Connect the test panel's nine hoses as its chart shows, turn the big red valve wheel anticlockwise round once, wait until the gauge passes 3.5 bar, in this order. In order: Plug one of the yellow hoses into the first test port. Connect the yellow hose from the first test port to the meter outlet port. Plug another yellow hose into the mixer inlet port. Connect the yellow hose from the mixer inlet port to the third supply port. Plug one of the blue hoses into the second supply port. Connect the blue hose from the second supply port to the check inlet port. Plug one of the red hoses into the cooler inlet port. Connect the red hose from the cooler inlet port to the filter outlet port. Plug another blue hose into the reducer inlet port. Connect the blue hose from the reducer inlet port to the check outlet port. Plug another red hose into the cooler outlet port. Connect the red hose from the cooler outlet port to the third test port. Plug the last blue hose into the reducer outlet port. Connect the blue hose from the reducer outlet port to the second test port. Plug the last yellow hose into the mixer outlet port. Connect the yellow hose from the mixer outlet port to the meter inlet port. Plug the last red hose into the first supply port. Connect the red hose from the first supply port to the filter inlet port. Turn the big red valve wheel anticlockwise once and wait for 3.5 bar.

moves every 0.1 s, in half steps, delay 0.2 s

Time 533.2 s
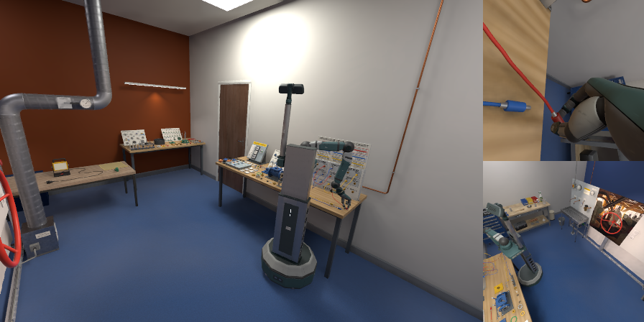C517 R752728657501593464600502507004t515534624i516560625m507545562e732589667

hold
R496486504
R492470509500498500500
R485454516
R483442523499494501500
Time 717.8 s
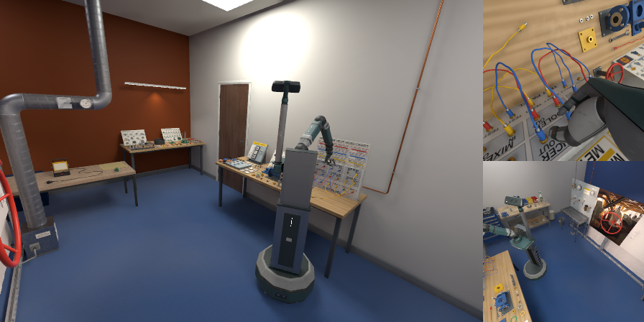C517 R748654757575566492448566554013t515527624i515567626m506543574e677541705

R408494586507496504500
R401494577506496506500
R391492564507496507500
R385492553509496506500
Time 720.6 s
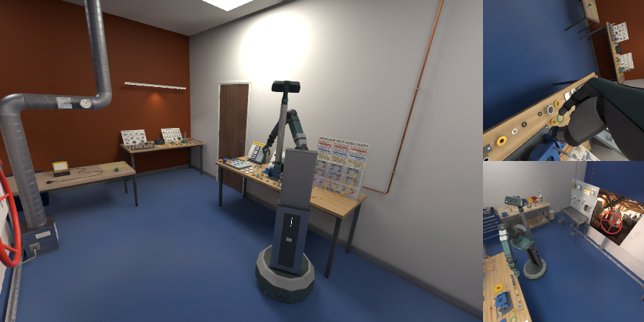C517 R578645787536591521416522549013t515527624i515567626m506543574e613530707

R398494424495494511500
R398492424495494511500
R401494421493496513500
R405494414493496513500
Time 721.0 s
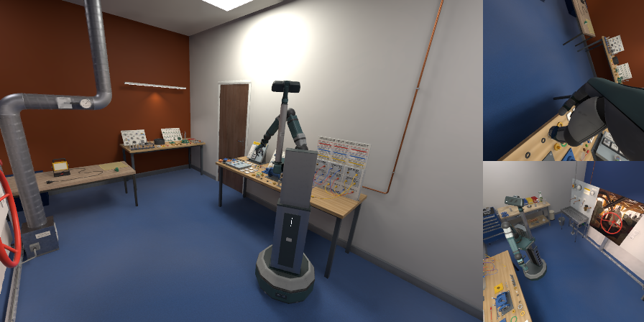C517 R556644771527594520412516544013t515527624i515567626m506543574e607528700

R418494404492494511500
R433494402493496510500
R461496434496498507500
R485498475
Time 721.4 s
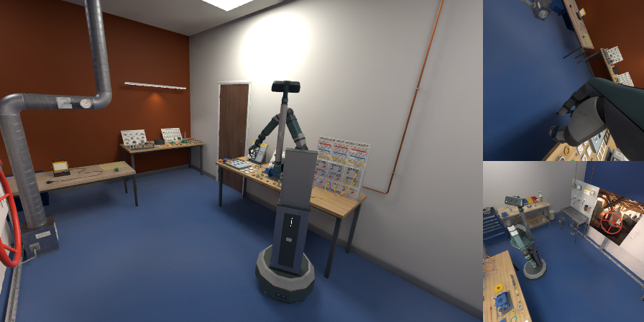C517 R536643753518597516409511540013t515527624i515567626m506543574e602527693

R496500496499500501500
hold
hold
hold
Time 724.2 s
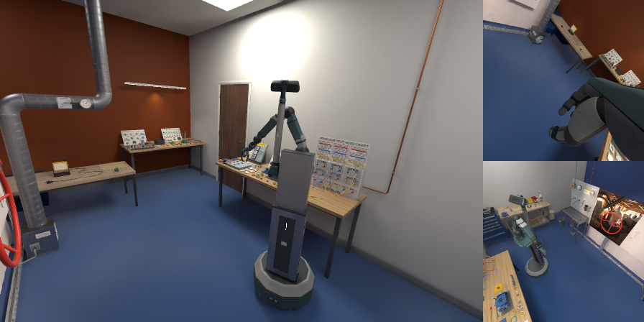C517 R515640705502600499413502549013t515527624i515567626m506543574e596525665

B453503429
B456503433
B460503440
B466502449
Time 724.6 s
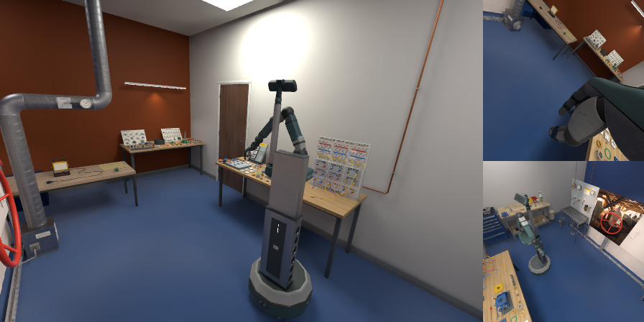C517 R522640709502600499426502568013t515527624i515567626m506543574e592525652

R500500500 B473501461
B482501474
R501500501 B491501486
R501500501 B499501494
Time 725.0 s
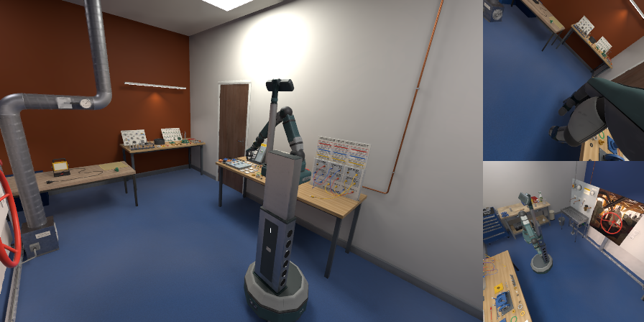C517 R526640711501600499437502577013t515527624i515567626m506543574e587525644

B504501491
B508500481
B512500469
B516500460
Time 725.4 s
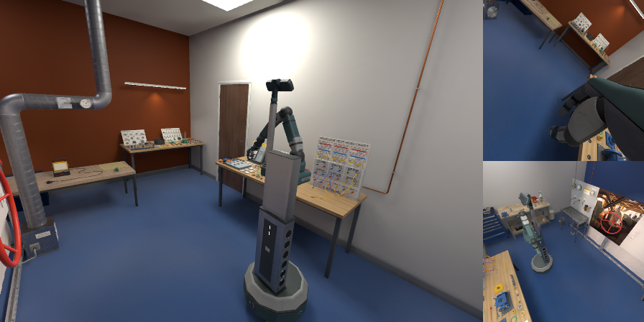C517 R529640713501600498439502579013t515527624i515567626m506543574e587525644

R504500501 B520500451
B523499443
B525499436
B528499430
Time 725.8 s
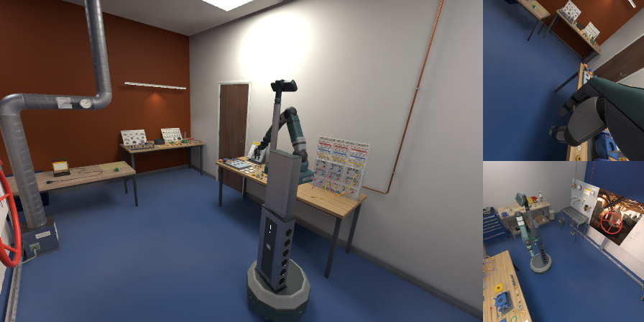C517 R550640725501600498449502586013t515527624i515567626m506543574e596525648

B530498425
R503498500 B531498420
B532498418
B533497417
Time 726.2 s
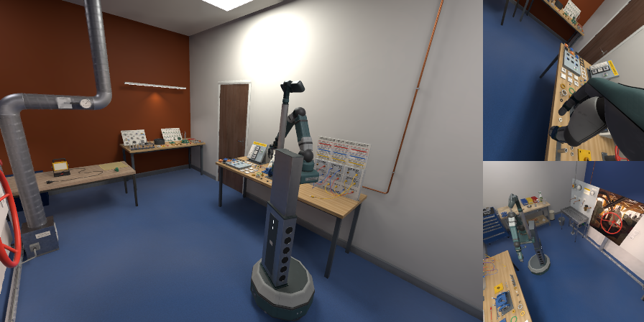C517 R586640739501600498469502595013t515527624i515567626m506543574e615525654

R501500499 B533497416
B533497418
B532497422
B530497426
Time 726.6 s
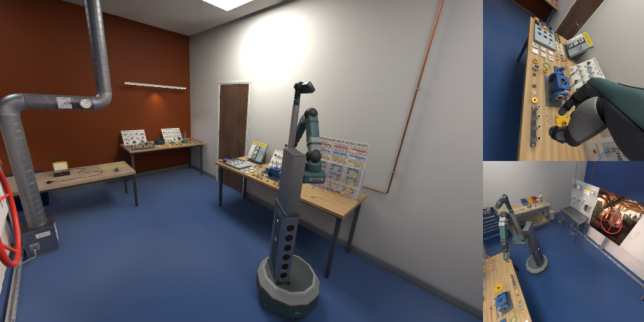C517 R632640746500600498493502600013t515527624i515567626m506543574e639525656

B528498431
B526498438
B523498444
R499500499 B520498452
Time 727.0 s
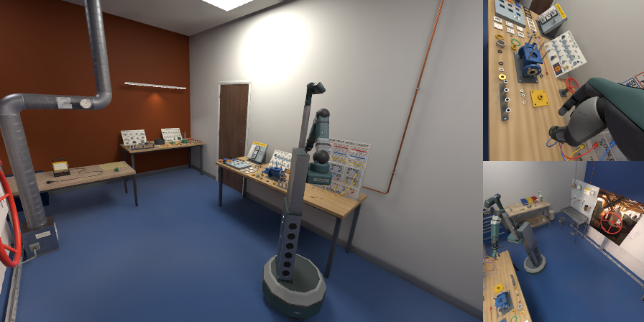C517 R673640741500600498515502599013t515527624i515567626m506543574e661525652

R497500500 B517499461
B513499471
B509499479
R497498500 B505499488
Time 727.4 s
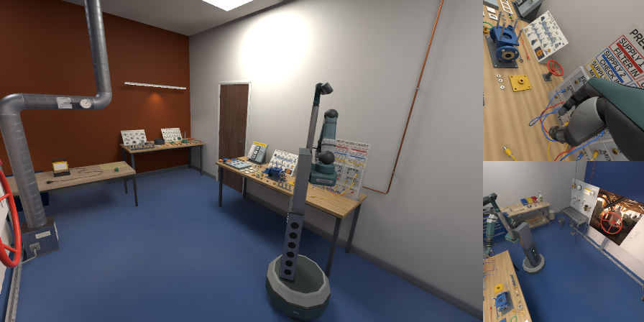C517 R698640734499600498529502596013t515527624i515567626m506543574e675525647

R497498500
hold
hold
hold
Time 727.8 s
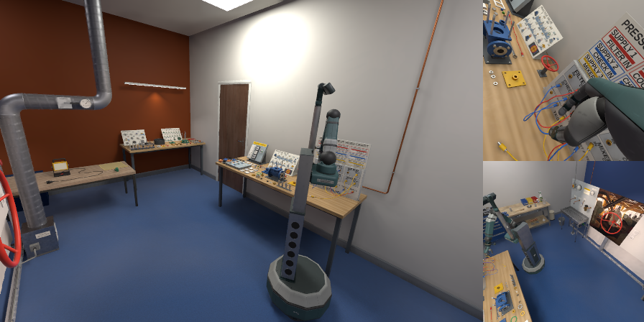C517 R703640732499600498532502595013t515527624i515567626m506543574e678525645

hold
hold
hold
R499514499501502501500 B500500500
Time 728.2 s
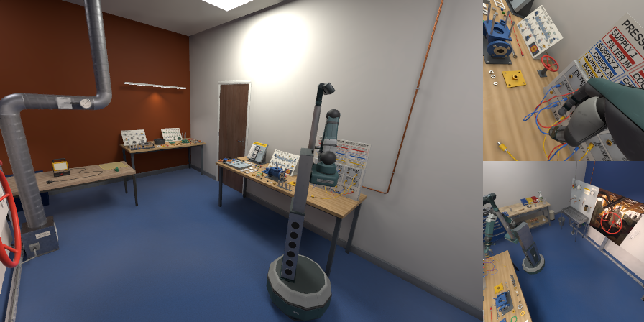C517 R703640732499600498531502595013t515527624i515567626m506543574e678525645

R497532494503504503500
R496552493503508506500
R493568493504510507500
R491588489506512508500
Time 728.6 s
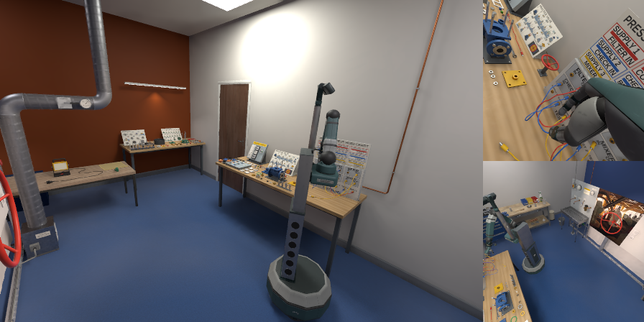C517 R703645732498600499534501594013t515527624i515567626m506543574e679525647

R490604487506516511500
R488612486506516511500
R488614486507516510500
R490616485509518511500
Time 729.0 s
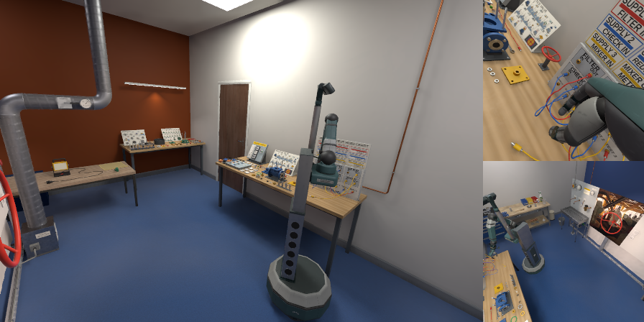C517 R700665729491599503543501590013t515527624i515567626m506543574e683533659

R488616483507518513500
R490614485507516513500
R490614485509516511500
R491610486507514510500
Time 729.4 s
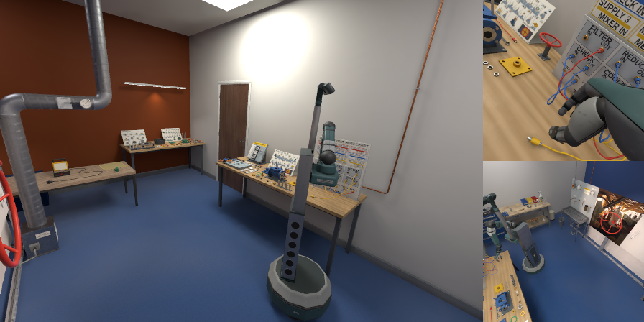C517 R697690727482598510554501584013t515527624i515567626m506543574e688551675

R493602487506512508500
R496586493
R499568496501502501500
R500548497
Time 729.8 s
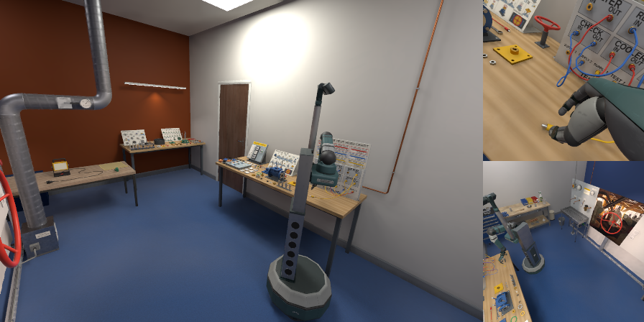C517 R695714724477596516562502578013t515527624i515567626m506543574e691573687

R501530499
R501514499
hold
hold
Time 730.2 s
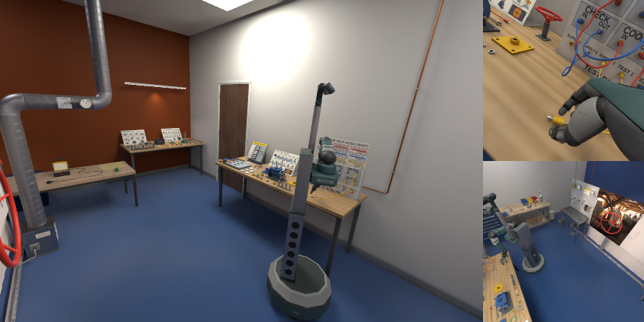C517 R695723724477596517563502578013t515527624i515567626m506543574e692585690

hold
R506508503501502501500
R513516507501506501500
R520522511501506501500
R523528514503508503500
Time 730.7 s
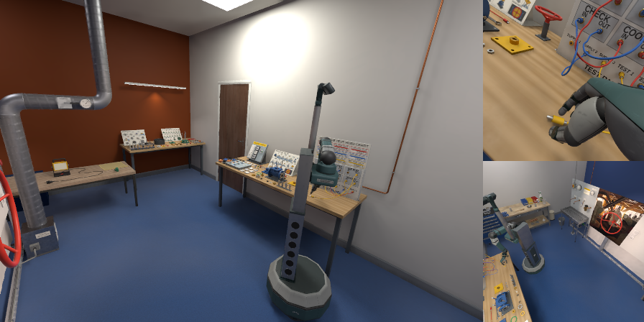C517 R696724724477596517563502577013t515527624i515567626m506543574e692586690

R523532514503508503500
R524532512501508501500
R519530510501506501500
R510528504
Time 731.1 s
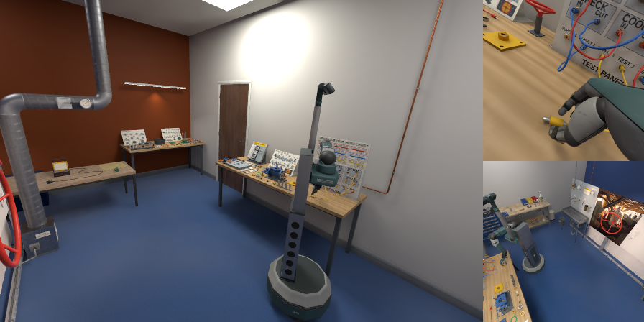C517 R700730727476595520567502574013t515527624i515567626m506543574e695593690

R503522500
R501514499
R501506499
hold
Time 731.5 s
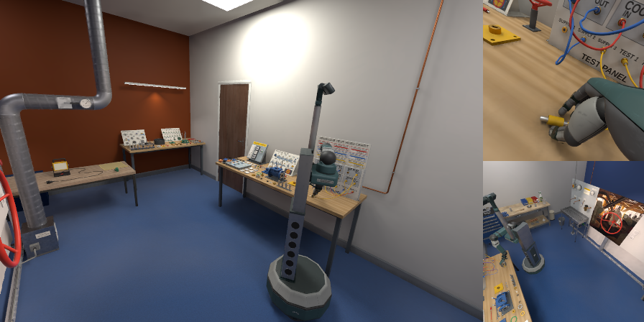C517 R702736729476595521569502572013t515527624i515567626m506543574e696599690

hold
Rt501504501i500494500
hold
Rt500504500i500494499
Rt500506499i500492499
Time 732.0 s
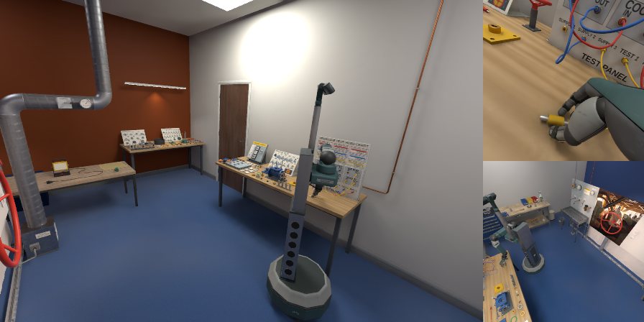C517 R703737729476595521569501572011t515528625i516564626m506543574e696600690

Rt499506500
Rt500505499i501496499
Rt501512496i502490496m500500498
Rt501518493i503483493m500500497
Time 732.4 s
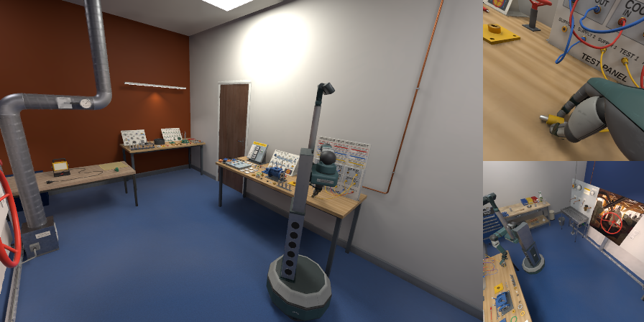C517 R703737729476595521569501572005t515531625i516559626m506543574e696600690

Rt501519493i503482492
Rt501520493i503481492m500500497
Rm500500497
Ri503482493m500500497
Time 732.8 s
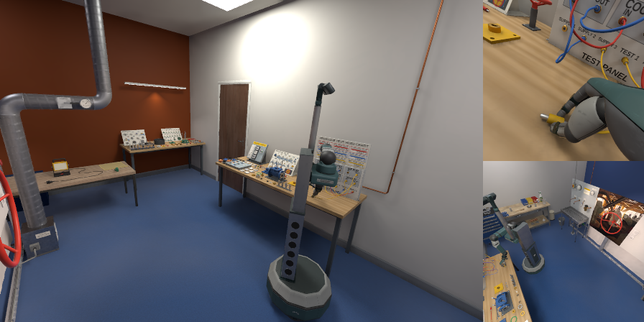C517 R703737729476595521569502572003t516533624i516558625m506543571e696600690

Rt501516495i503484495m500500497
R500500500t501518494i503483494m500500497
R500498500t501519493i503482492m500500497
R500494500t501517495i502484494m500500497
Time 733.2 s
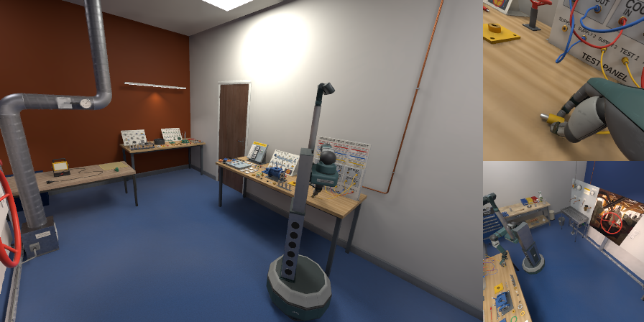C517 R703737729476595521569502572003t516533624i516558625m506544568e696600690

R500486500t501511497i502490497m500500497
R500474500t500509498i501492498
R499466499m500501498
R500462500
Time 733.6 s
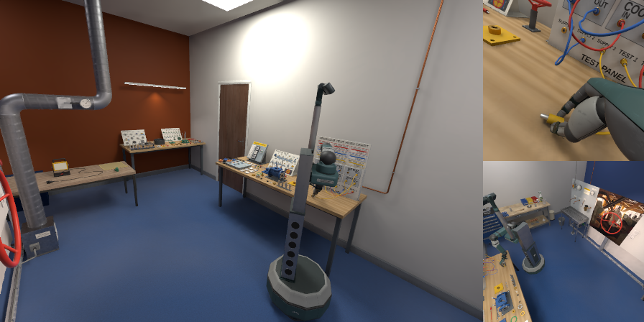C517 R703735729476595521569502572004t516533624i516559626m506544564e696598690

R500470500m500501499
hold
hold
hold
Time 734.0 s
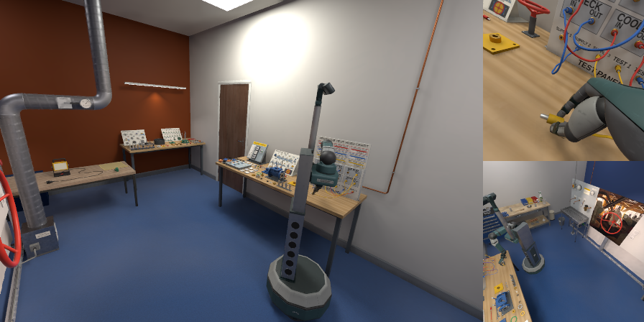C517 R703728729476595521569502572004t515533625i516559626m506545563e696591689

R500486497t501511497i502489496
R500472494500502503500t501512496i502488495
R501456490500504503500t501513496i502486495
R504444487499506504500t501514496i502487496
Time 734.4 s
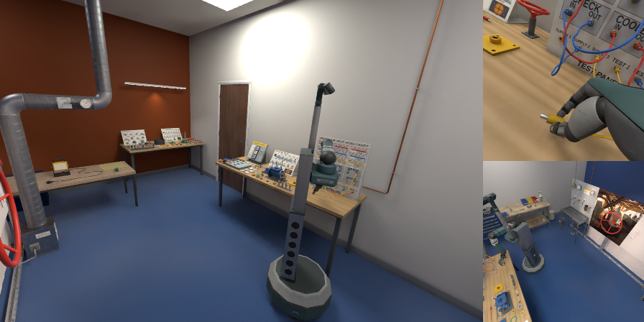C517 R703726728476595521569502572004t515533625i516559626m506545563e696590689

R512428484499512507500
R521418478499520513500t501516495i503484495
R532418473499530518500t501514496i503485495
R542424471498538523500t501517494i503483493
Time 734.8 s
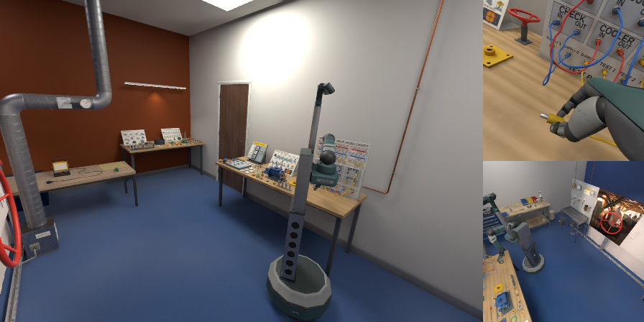C517 R705712725473594523575505566004t516533625i516559626m507545563e697577686

R549428469498544526500t501519493i503480492
R550430468498546526500t502522492i503478491
R549432467498546526500t502525490i504476489
R550434468499546524500t502527489i503474487
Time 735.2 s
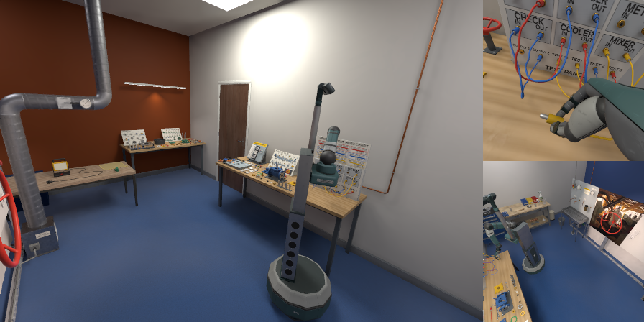C517 R713695719465588531589520541003t516533624i517558626m506545563e700559676

R552438472498546523500
R555442478498546523500t503527489i505474488
R561452486499548521500
R568460496499548521500
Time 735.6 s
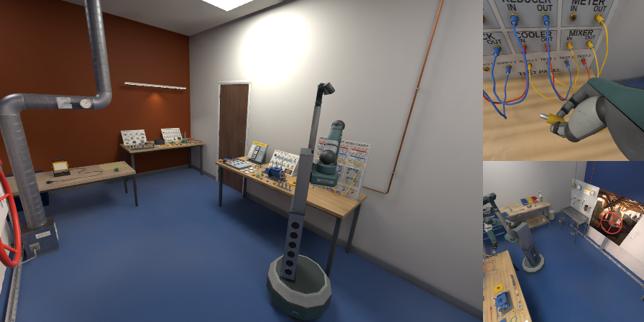C517 R724681714463582543592537509003t515533624i516558625m506545563e701546664

R571468504499548521500
R571472507499548521500
R572472509498546520500
R572472509498546520500
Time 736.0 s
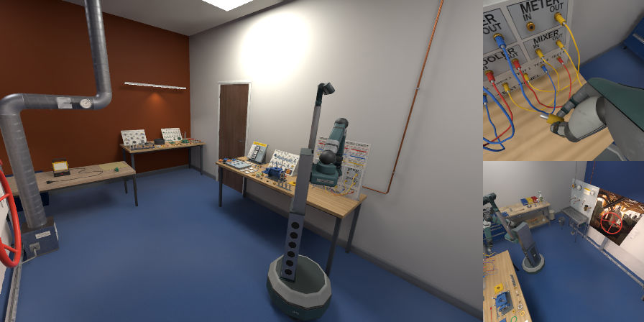C517 R738672714468577556582552476003t515534624i516558626m506545563e703541657

R574474510499548518500
R578476514497548517500
R581484528497542517500
R581498540497536514500
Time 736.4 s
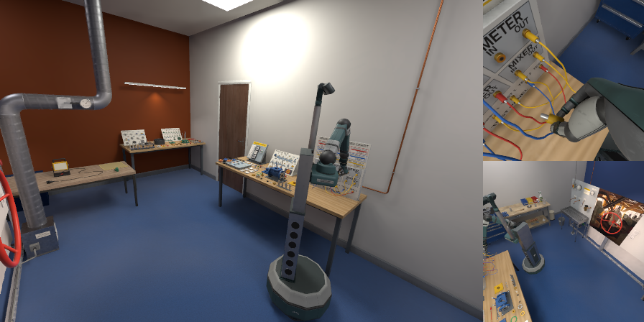C517 R754666717479573565560562449003t515534624i516558626m507545563e707542655

R576510548499526510500
R564518548500516506500
R552522542501510501500
R539520532
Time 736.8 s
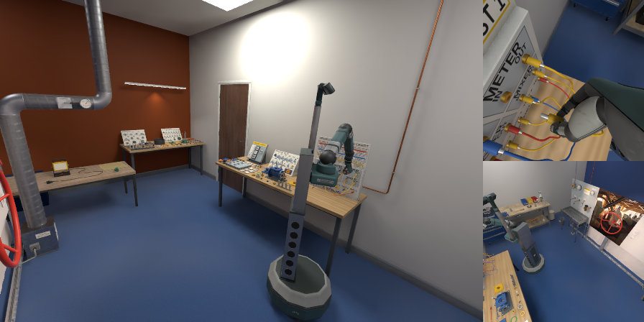C517 R771667727488573567540565435003t515534624i516558626m506545563e715551659

R526516522
R517510514500500500500
R509504506t503523491i504477490
Rt502516495i502484494
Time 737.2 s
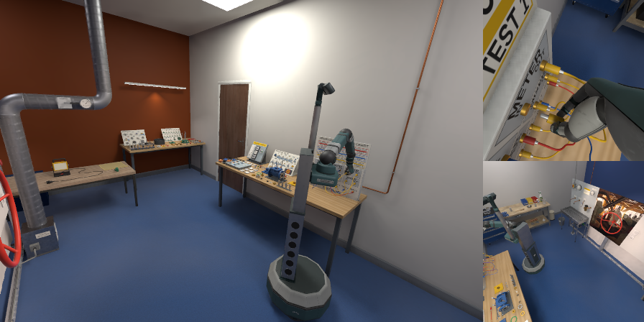C517 R779671733489573567537566434003t515534624i516558626m506545563e720562664

R499500499501500499500t502512496i502487495
hold
Rt501513496
hold
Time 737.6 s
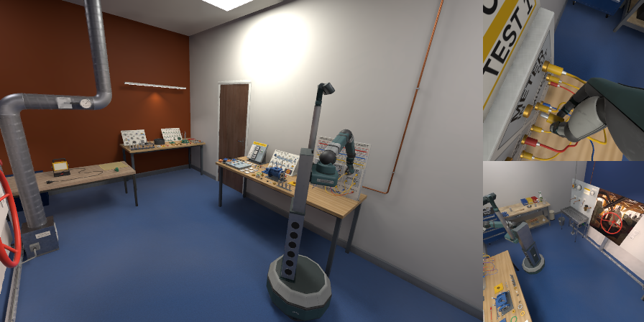C517 R779671734490573567537566434004t516533625i516558626m507545563e720564664

hold
R500498500
R504498504500496500500
R507500507499494499500
R509502506500492497500
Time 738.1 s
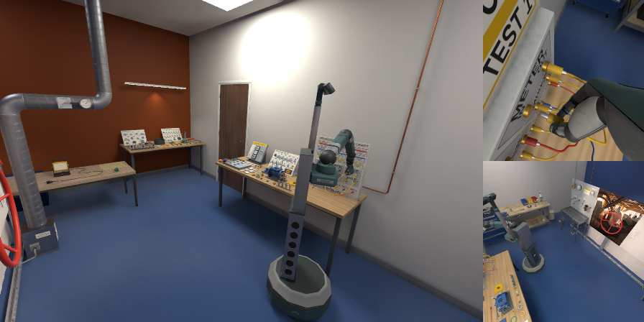C517 R779671734490573567537566435004t516532625i516558625m507545563e720563664

R509500506500494497500
R507500507
R509500508500498500500
R509498508
